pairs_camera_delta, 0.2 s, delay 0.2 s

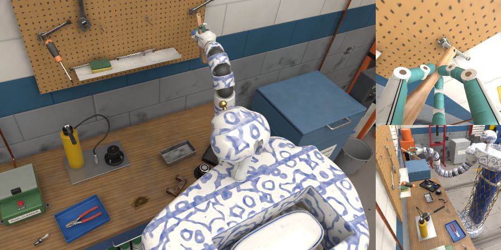R 62 -473 1585, -27 -69 67, 90 -43 -9, 11, tips 0 -15 145, 6 4 143, -15 10 146. Camera 1487, 8 -70 -71

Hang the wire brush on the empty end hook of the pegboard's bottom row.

position x=-2 y=+3 z=+10 rotation rx=+1.0 ry=-0.1 rz=+0.2 grip=-11 thumb thumb_x=-2 thumb_y=+22 thumb_z=-13 index index_x=-3 index_y=-1 index_z=-2 middle middle_x=+24 middle_y=-25 middle_z=-22
